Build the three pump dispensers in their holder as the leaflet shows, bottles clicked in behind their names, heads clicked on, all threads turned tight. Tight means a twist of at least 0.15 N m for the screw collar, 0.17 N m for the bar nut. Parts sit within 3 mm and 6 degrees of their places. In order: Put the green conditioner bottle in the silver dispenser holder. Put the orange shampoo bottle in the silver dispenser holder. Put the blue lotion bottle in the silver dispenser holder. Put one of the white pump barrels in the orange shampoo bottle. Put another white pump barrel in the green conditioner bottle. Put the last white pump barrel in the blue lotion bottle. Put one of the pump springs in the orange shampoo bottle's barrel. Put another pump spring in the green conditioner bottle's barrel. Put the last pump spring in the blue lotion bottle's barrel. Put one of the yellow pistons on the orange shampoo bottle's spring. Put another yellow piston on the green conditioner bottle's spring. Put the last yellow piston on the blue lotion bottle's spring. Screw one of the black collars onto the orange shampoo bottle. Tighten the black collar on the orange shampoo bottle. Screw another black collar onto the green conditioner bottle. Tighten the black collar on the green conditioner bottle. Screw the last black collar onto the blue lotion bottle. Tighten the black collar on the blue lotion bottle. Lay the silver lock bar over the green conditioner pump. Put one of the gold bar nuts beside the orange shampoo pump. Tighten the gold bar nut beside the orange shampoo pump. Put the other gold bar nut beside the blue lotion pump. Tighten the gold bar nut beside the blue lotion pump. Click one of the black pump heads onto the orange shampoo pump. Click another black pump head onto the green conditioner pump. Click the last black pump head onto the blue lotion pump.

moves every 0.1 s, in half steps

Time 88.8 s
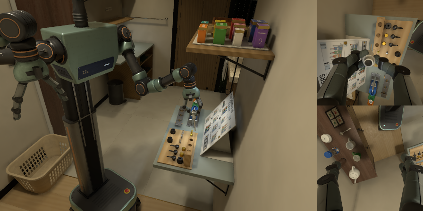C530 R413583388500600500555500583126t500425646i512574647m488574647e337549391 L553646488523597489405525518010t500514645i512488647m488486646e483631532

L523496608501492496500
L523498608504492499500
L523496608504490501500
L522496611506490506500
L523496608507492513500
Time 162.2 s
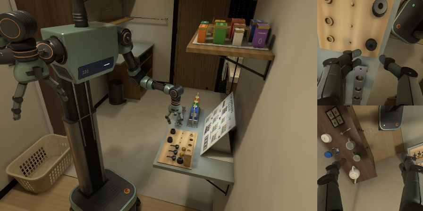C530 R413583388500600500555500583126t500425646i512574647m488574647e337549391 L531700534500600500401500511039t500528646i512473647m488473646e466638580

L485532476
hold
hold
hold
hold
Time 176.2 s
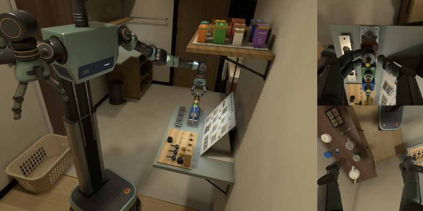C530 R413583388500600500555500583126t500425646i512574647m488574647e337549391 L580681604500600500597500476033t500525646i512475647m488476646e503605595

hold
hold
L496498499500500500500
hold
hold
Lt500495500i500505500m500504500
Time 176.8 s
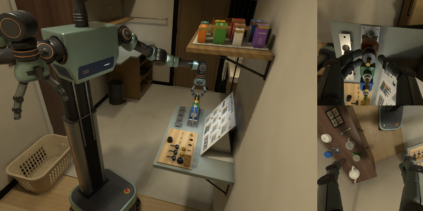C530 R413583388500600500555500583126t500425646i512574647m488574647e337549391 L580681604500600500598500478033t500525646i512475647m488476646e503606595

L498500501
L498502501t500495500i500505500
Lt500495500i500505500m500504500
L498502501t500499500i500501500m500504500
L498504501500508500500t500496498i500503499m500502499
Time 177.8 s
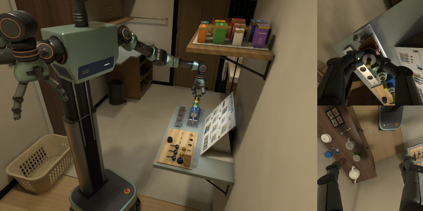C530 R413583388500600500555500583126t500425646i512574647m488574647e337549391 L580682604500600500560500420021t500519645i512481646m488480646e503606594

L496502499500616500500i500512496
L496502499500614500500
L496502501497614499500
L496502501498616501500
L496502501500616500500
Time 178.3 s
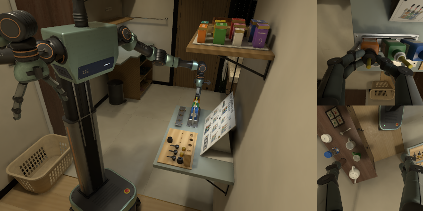C530 R413583388500600500555500583126t500425646i512574647m488574647e337549391 L580682603500600500472500404021t500519645i512481646m488480646e502606595

L497502503500612500500
L497502503498614501500
L497502503498616501500
L497502503500612500500
L499502503500614500500
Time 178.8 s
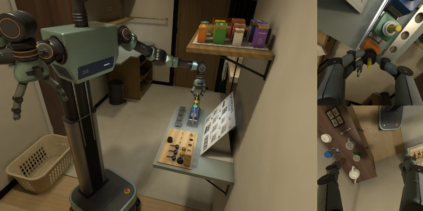C530 R413583388500600500555500583126t500425646i512574647m488574647e337549391 L579682604500600500404500473021t500519645i512481646m488480646e502606596

L499502504500616500500
L499502503500614500500
L499502503501612502500
L501502502501616502500
L501502502500616500500
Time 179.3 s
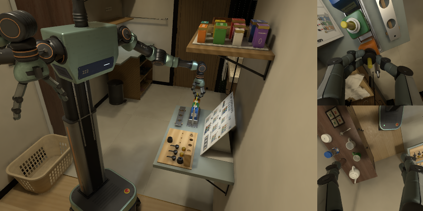C530 R413583388500600500555500583126t500425646i512574647m488574647e337549391 L579682604500600500434500575021t500519645i512481646m488480646e502606595

L501502502500614500500
L501502502500614500500
L500502500500614500500
L502502499502612499500
L502502499502616499500
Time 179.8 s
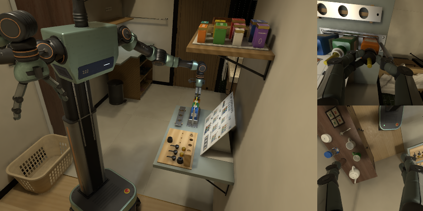C530 R413583388500600500555500583126t500425646i512574647m488574647e337549391 L580682604500600500529500596021t500519645i512481646m488480646e503606595

L500502500500616500500
L499504498500616500500
L499502498502606499500
L499502498502568499500
hold
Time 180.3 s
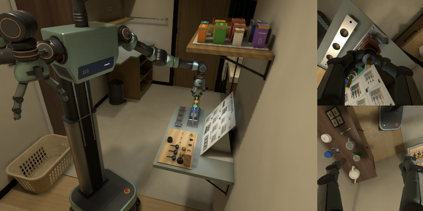C530 R413583388500600500555500583126t500425646i512574647m488574647e337549391 L580682604500600500593500536021t500519645i512481646m488480646e503606594

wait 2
Lt500492497i500506498m500506498
Lt500501500i500501500m500501500
Lt500502500i500498500m500498500
Lt500503500i500497500m500497500
Lt500503500i500496500m500496500
hold
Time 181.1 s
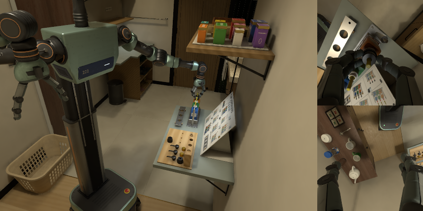C530 R413583388500600500555500583126t500425646i512574647m488574647e337549391 L580682604500600500594500535028t500522645i512478646m488478646e503606594

L498500501
Lm500500501
L496496501500478500500m500501500
L496494501500436500500
L496492501500404500500t500501500
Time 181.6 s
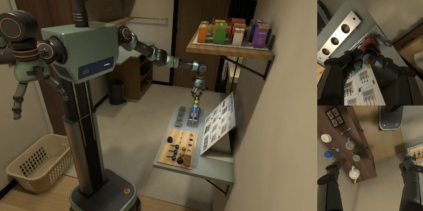C530 R413583388500600500555500583126t500425646i512574647m488574647e337549391 L580682604500600500580500561030t500524645i512476646m488477646e503606594

L498492501499396498500t500502500i500499500m500499500
L499492503499394498500
L497494503500394500500
L494496502500392500500t500501500
L496496499500392500500
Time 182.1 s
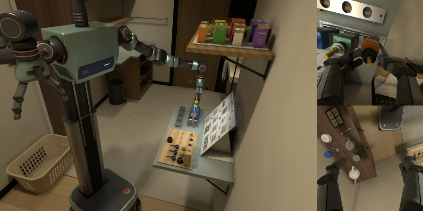C530 R413583388500600500555500583126t500425646i512574647m488574647e337549391 L580681604500600500497500600033t500526645i512475646m488476646e502606595

L496498499500392500500
L496496499500392500500
L496498499500394500500
L497498499499394498500
L497498497499394498500
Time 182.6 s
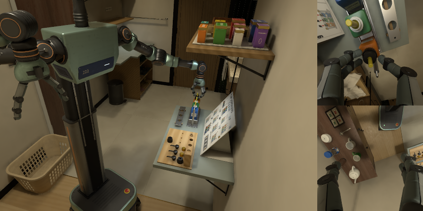C530 R413583388500600500555500583126t500425646i512574647m488574647e337549391 L579681604500600500416500555033t500526645i512475646m488476646e502606596

L497498497500392500500
L497498499500414500500
L497498499500456500500
hold
hold
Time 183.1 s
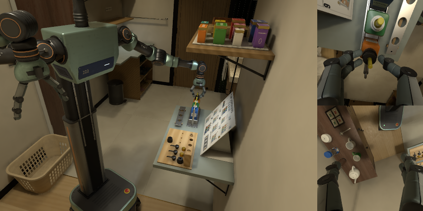C530 R413583388500600500555500583126t500425646i512574647m488574647e337549391 L579681603500600500400500509033t500526645i512475646m488476646e502606596

hold
hold
hold
L496498499
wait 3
Lt500496500i500504500m500504500
L498500501
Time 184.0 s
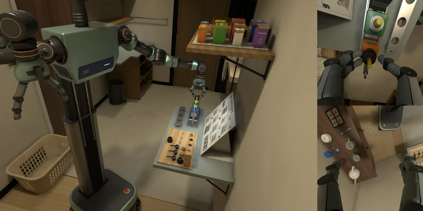C530 R413583388500600500555500583126t500425646i512574647m488574647e337549391 L579681603500600500400500510033t500526645i512475646m488476646e501606596

L498502501t500496500i500504500
L496502499t500496500i500504500m500500501
L496502499t500496500i500504500m500499500
L496504501500506500500t500496500i500504500m500499500
L498510501500536500500t500500501i500500501m500501500
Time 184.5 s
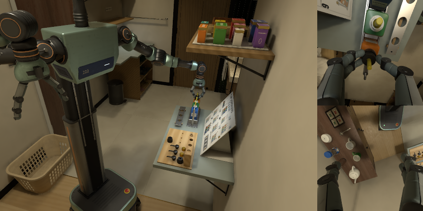C530 R413583388500600500555500583126t500425646i512574647m488574647e337549391 L579682603500600500400500510024t500520645i512481646m488478647e501606596

L496514501500572500500t500486494i500511496m500513496
L496512501500592500500t500480491i500515494m500517495
L497512503498594501500t500485493i500511496m500512496
L497512503499594503500t500486494m500511497
L497512503501596502500t500485494
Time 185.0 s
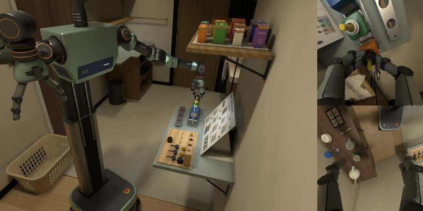C530 R412583388500600500555500583126t500425646i512574647m488574647e337549390 L579683604501600500434501575021t500519644i512482646m488480646e502606595

L497512503501598502500t500484494i500511496m500512497
L497512503501596502500
L499512503501594502500t500482493i500513496m500513497
L499510503501596502500
L499510503500598500500t500481492i500514495m500514496
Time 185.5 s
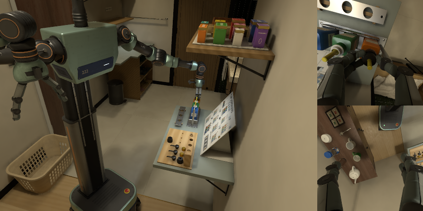C530 R412583388500600500555500583126t500425646i512574647m488574647e337549391 L579683604500600500514500599021t500519645i512482646m488480646e502606595

L498512501500592500500t500480491m500515495
L498510501501558502500t500479491i500515494
L498510501501524502500
Lt500477490i500517494m500516495
hold
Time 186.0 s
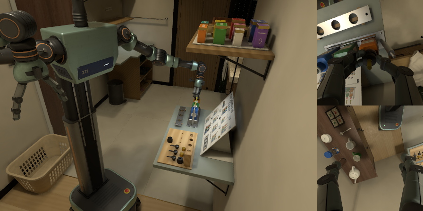C530 R413583388500600500555500583126t500425646i512574647m488574647e337549391 L579683605500600499554501584021t500519645i512482646m488480646e503606594

L497512499t500476489i500518493m500517495
L497520499502496499500
L497528499502492499500t500475488i500519492m500518494
L498536501500490500500t500474487i500520492m500520493
L498542501501490502500
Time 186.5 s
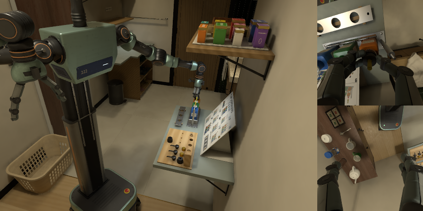C530 R411583387500600500555499583126t500425646i512574647m488574647e337549390 L579683605501600499548500588020t500519644i512483645m488480645e503606594

L500544500
hold
Lt500473486i500520492m500521492
L500540500
L500522500t500472485i500521491m500522492
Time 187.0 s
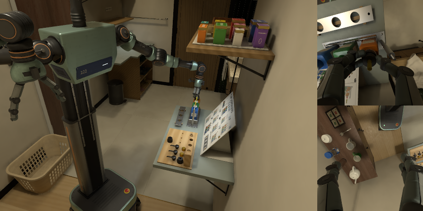C530 R411583387500600500555500583126t500425646i512574647m488574647e337548391 L579683605501600499547500588020t500519644i512483645m488480645e504606592

L500504500
L500500500
Lt500471485i500523490m500524491
hold
Lt500470484i500525489m500526490
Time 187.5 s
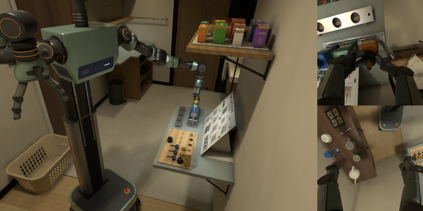C530 R413583388500600500555500583126t500425646i512574647m488574647e337548391 L579683605500600499547501588020t500518644i512482646m488480645e502606595

Lt500476489i500519492m500520493
Lt500491497i500506498m500507498
Lt500501500i500499500m500499500
Lt500502500i500497500m500498500
Lm500498500
hold
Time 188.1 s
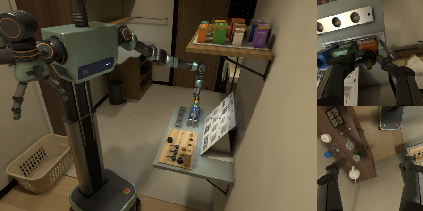C530 R413583388500600500555500583126t500425646i512574647m488574647e337549391 L579683605500600500547500588025t500521644i512481645m488477645e502606595

L498496501i500498500
L498466501
L497434499t500500499i500498500
L490412495i500499500m500502500
L478416486t500502501i500498501m500500501
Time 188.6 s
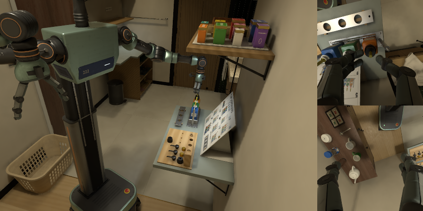C530 R413583388500600500555500583126t500425646i512574647m488574647e337549391 L578670604500600500547500588026t500521643i512479645m488478645e500602602

L460428470500502500500t500504502i500497501m500499501
L442450450500506500500
L432476433498510501500
L429496423498512501500
L430514416498512501500t500501500
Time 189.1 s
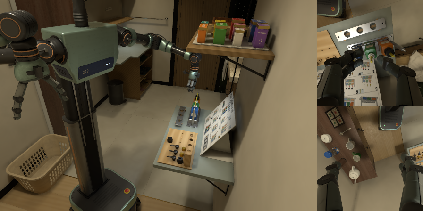C530 R413583388500600500555500583126t500425646i512574647m488574647e337549391 L565662590501600501552499585031t500525645i512476646m488477646e492585618

L438524414498510501500
L444530412498510501500
L448534412498512501500
L452538411498512501500
L454540410498512501500
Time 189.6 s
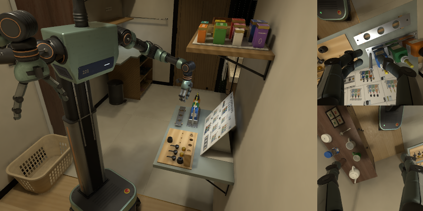C530 R413583388500600500555500583126t500425646i512574647m488574647e337549391 L550671565500600500561500579032t500525645i512476646m488477646e487601614

L455542410500512500500m500499500
L455542410500512500500
L457544409500510500500
L458546411500510500500
L458546411500512500500
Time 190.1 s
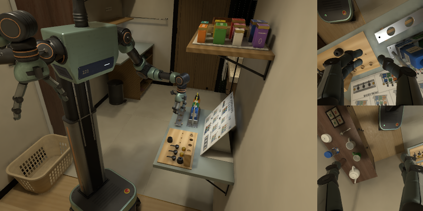C530 R413583388500600500555500583126t500425646i512574647m488574647e337549391 L540681544500600500568500573033t500525645i512476646m488476646e477628592

L458546411500512500500
L459546413500510500500
L459546413500510500500
L459544415499512498500
L459548415499512498500
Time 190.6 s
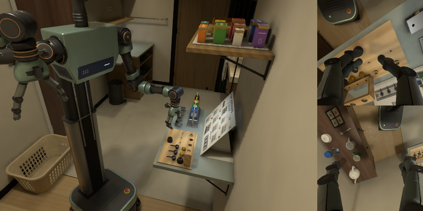C530 R413583388500600500555500583126t500425646i512574647m488574647e337549391 L528695517500600500576500565033t500525645i512476646m488476646e464642565

L469548435500508500500
L481546458500506500500
L491530482
L497510497
hold
